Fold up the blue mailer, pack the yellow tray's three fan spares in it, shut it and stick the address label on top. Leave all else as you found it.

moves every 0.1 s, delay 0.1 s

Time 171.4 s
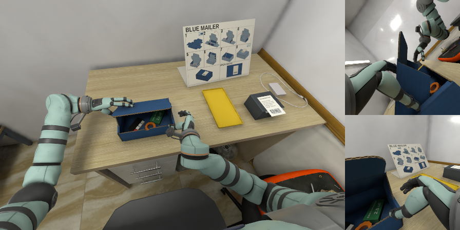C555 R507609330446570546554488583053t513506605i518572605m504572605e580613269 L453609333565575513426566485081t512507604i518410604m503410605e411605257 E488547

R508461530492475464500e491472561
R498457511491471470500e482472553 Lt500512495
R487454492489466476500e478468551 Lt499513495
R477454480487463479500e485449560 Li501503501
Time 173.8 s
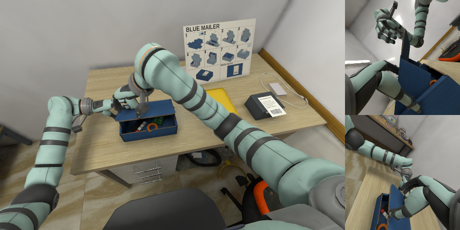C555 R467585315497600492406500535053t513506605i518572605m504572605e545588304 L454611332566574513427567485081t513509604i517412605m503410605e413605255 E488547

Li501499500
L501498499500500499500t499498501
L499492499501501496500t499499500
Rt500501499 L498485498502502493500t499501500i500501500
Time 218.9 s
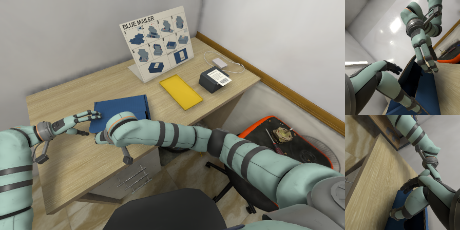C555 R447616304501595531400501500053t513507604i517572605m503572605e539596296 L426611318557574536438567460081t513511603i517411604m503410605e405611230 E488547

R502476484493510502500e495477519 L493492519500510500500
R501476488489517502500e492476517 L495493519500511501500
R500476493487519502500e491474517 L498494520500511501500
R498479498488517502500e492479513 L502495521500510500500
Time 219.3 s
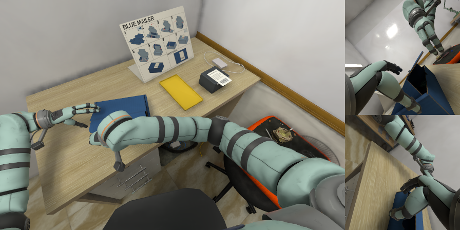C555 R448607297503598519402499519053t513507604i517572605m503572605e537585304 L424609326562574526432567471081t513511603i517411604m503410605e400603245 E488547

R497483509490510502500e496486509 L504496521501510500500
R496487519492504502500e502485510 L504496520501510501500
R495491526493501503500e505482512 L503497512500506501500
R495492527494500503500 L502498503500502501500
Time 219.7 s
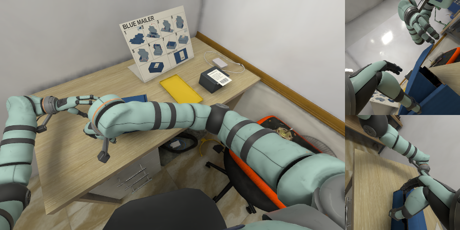C555 R446600302502600504405501532053t513507604i517572605m504572605e537578309 L425608335566574516429568482081t513511603i517411604m503410605e400595258 E488547

R497494517 L501498499
hold
hold
hold
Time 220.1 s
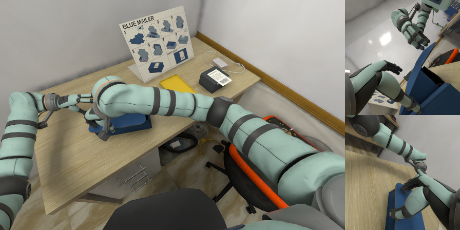C555 R444599308500600500405500531053t513507604i517572605m503572605e537576310 L425608335565574516428567483081t513511603i517411604m503410605e400595258 E488547

hold
hold
hold
L502498499
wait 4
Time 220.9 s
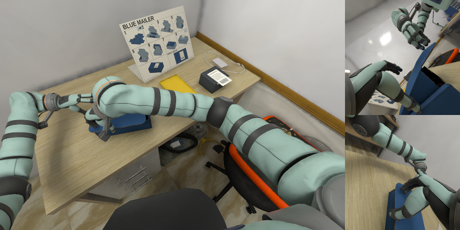C555 R444599308500600500405500531053t513507604i517572605m503572605e537577310 L425608335565574516428567482081t513511603i517411604m503410605e400595258 E488547

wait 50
L506498501
L511499503
L511499503
L508499501
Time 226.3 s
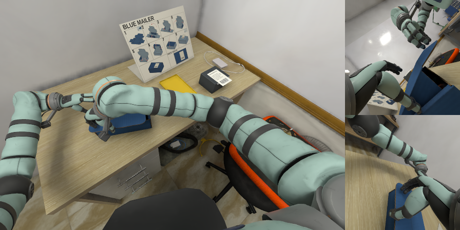C555 R444599308500600500405500531053t513507604i517572605m503572605e537577310 L428608336565574516428567482081t513511603i517411604m503410605e401596259 E488547

L505501500
L502503499
L501504499
L501506499
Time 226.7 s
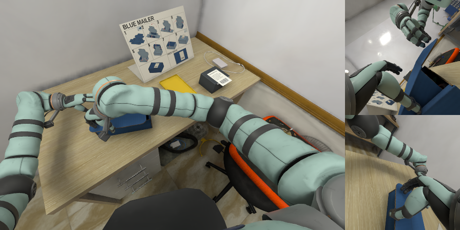C555 R444599308500600500405500531053t513507604i517572605m503572605e537577310 L428609337565574516428567483081t513509604i517411604m503410605e402596259 E488547

L501508499
L501510500
Lt501505499
L504509500500501498500t501507498
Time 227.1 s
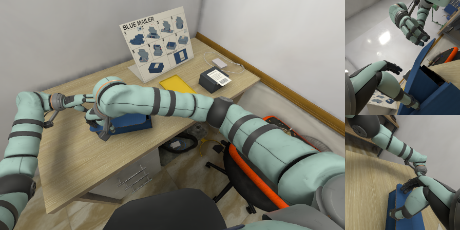C555 R444599309500600500405500531053t513507604i517572605m503572605e537577311 L427610338564575516427566482081t513504605i517411604m503410605e401596260 E488547

L504508500t500509497
Lt500510497
Lt500511496
Lt500512496
Lt500513495
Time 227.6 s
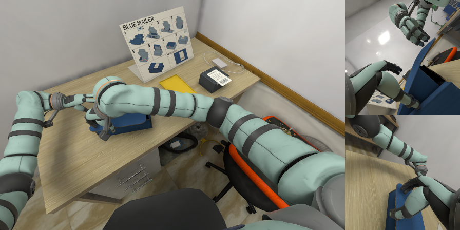C555 R444599309500600500405500531053t513507604i517572605m503572605e536577311 L427609337564575516427566483081t513505604i517411604m503410605e401595261 E488547

Lt500514495
Lt501515495
Lt499515494
Lt501515494
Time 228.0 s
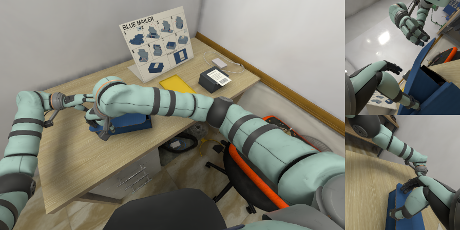C555 R444599309500600500405500531053t513507604i517572605m503572605e536577311 L427609338564575516427566483081t513507604i517411604m503410605e401595261 E488547

Lt500515493
hold
R500503500 Lt500513494
R501514498500501500500
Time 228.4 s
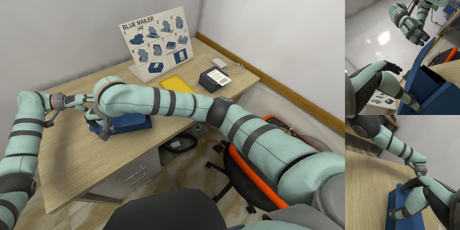C555 R444600309500600500405500531053t513507604i517572605m503572605e536577310 L428610337564575516427566483081t514510603i517411604m503410605e401595260 E488547

R502523496
R502526494501501499500
R501527493502501499500
R501526493502500499500 Lt499513494
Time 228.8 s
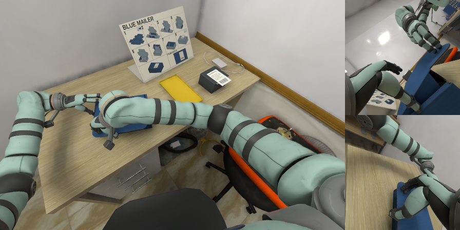C555 R444611306500600502406500533053t513507604i518572605m503572605e538584307 L428610338564575516427566483081t513510603i517411604m503410605e401595260 E488547

R501524495502500499500
R501522498
R500519501 Lt499514494
R499517505
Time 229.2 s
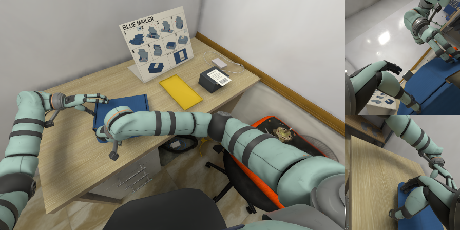C555 R445620306501600504406500533053t513507604i518572605m503572605e539588304 L428610338564575516427566483081t513510603i517411604m503410605e401596261 E488547

R498517508
R498516511
R498513512 Lt500513494
R499509509m499503501
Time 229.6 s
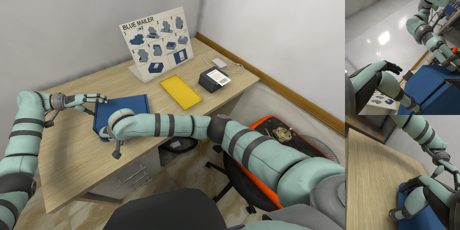C555 R443626309500600504405499532051t513507604i518572605m505569604e539589304 L427609338564575516427566483081t512511603i517411604m503410605e401595261 E488547

hold
Rm498506502
Rm498507502
R501506504m498508503 Lt501512494
R502511503499500498500m497509503 L501509500t502512495
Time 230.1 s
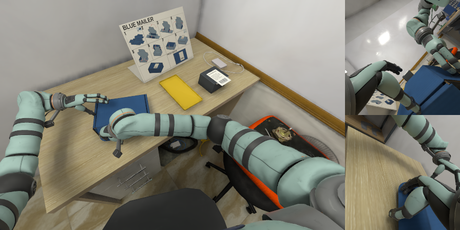C555 R443626310499600504405498532051t513507604i518572605m505568604e539590304 L427609338564575516427566483081t512511603i517411604m503410605e401596262 E488547

R502515502499499498500m497509503
R502516502m497510503 L501509501t502511495
R502515504501500497500m496511503 Lt503510495
R501512506505500496500m496512503
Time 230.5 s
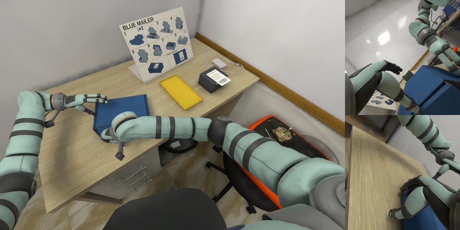C555 R444630309499600506404498529051t513507604i518572605m505568605e540591303 L428610338564575516427566483081t511512603i517411604m503410605e401596262 E488547

R500509507506501495500 L501509501t504509496
Rm496511501 Lt507507497
R499501503501501498500m497508500 Lt507506498
Lt508506498
